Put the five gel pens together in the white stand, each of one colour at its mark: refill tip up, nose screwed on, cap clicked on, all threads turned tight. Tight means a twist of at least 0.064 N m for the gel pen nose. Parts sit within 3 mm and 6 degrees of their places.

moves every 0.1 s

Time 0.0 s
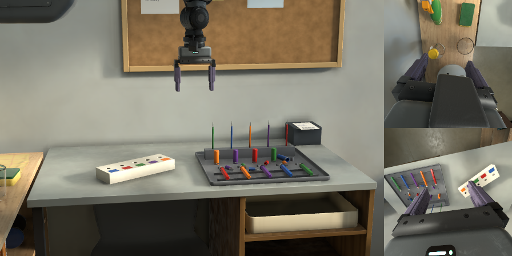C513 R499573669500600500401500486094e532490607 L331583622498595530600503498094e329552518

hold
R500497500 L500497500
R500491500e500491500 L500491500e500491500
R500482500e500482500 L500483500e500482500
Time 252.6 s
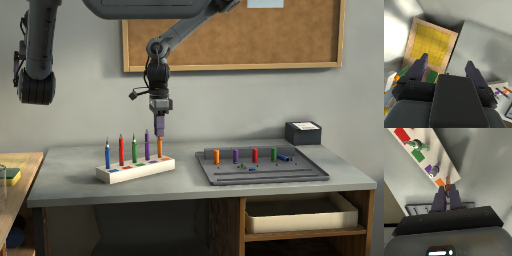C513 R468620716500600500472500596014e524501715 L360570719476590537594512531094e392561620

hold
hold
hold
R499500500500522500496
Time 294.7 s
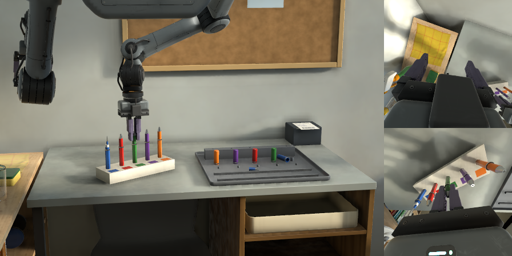C513 R448620700500600500594500535013e514519707 L360570719476590537594512531094e392561620

R500501500500553500500
R500501500500552500500
R500500500500552500500e505513492
R500500500500552500500
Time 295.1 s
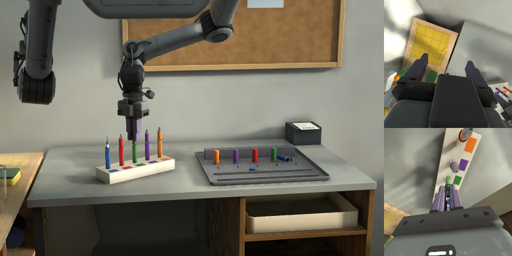C513 R448620700500600500586500448013e517526703 L360570719476590537594512531094e392561620

R500500501500552500500
R500501500500552500500e501506496
R500501500500553500500e499502499
R500500500500552500500e499501499
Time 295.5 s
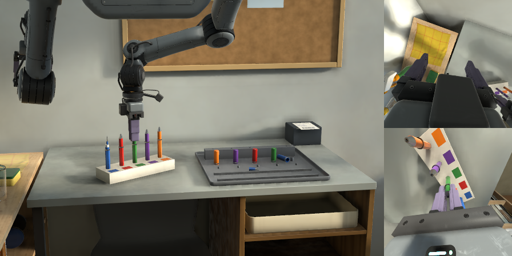C513 R448620700500600500523500403013e518529701 L360570719476590537594512531094e392561620

R500500500500552500500e499500500
R500500500500552500500e500501499
R500500500500553500500e500500500
R500500500500553500500e500501499
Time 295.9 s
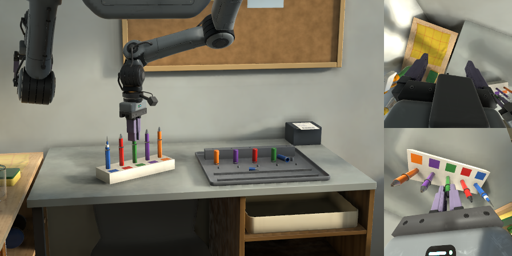C513 R448620700500600500447500415013e518529700 L360570719476590537594512531094e392561620

R500500500500551500500e500501500
R500500500500541500500
R500500500500528500504
R500500500499515500500
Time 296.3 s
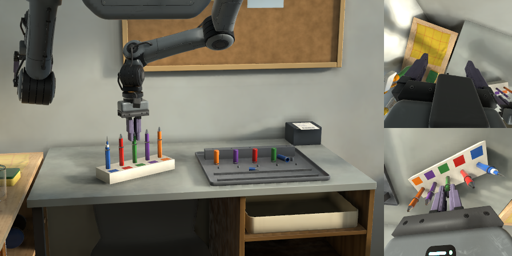C513 R448620700500600500408500461013e518531699 L360570719476590537594512531094e392561620

R500500500500503500500
R500500500500490500500
R500500500500481500500
R500500500500485500500
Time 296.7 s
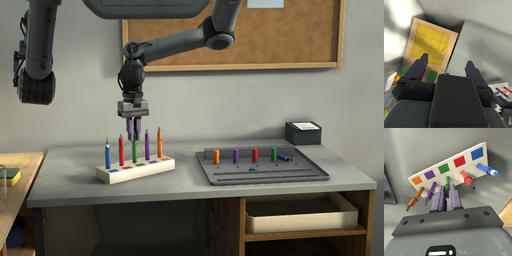C513 R448620700500600500413500452013e518530700 L360570719476590537594512531094e392561620

R500500500500494500510
R500500500500499500507
hold
hold
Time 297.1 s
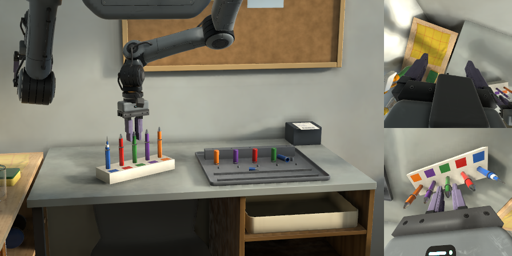C513 R448620700500600500415500447023e518530700 L360570719476590537594512531094e392561620

hold
hold
hold
R500493500e499490507
R500484500500500500507e499481513
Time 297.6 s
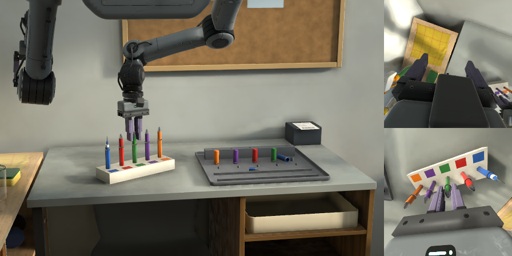C513 R448619700500600500415500447020e518528701 L360570719476590537594512531094e392561620

R501475502e500475517
R506471502e503470519
R519472506e515464522
R535476511500499500500e528459522
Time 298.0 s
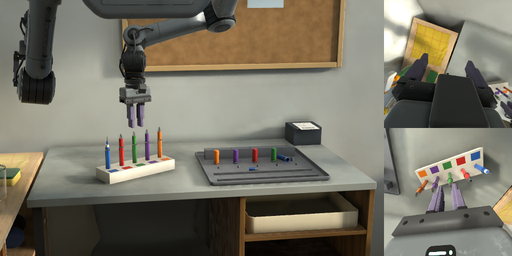C513 R452607701500600501415500447027e520515710 L359570719476590537594512531094e392561620

R548484514e540464516
R554490515499499500500e549476507
R555497516499498500500e553486499
R555502517e553490494
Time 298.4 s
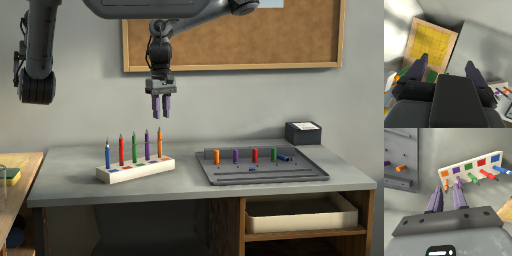C513 R471602707500600500416500446027e541503714 L360570719476590537594512531094e392561620

R555507517500498500500e549492490
R554511517500498500500e548498485
R553516516500498500500e544502481
R551521515500498500500
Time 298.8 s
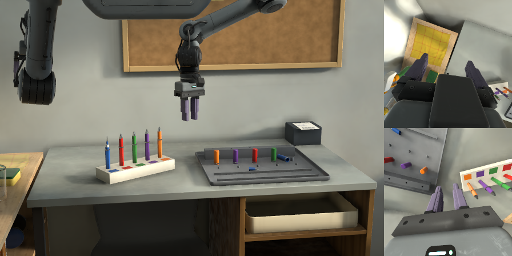C513 R498607716500600500418500443027e562502707 L360570719476590537594512531094e392561620

R546526513500498500500
R539529512
R529531509500499500500
R520531506500498500500
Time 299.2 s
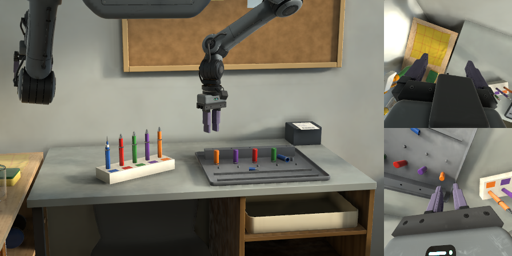C513 R515619721500600500419499441027e571505701 L360570719476590537594512531094e392561619

R512528504e496510499
R506524502501499500500
R503517501501499500500
R502512500
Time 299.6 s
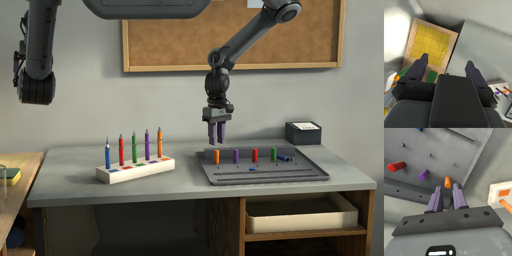C513 R519630722500600500421500439027e569509701 L360570719476590537594512531094e392561620

R500507500
hold
hold
hold
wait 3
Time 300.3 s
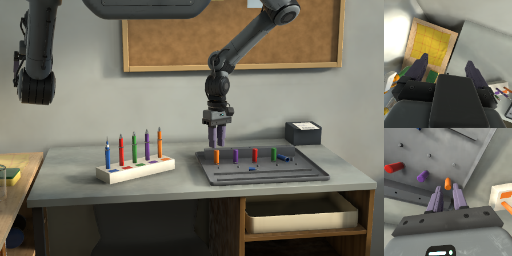C513 R519632722500600500421500439027e568510701 L360570719476590537594512531094e392561620

R500506501
R499512501
R499517500
R499518500500499500500
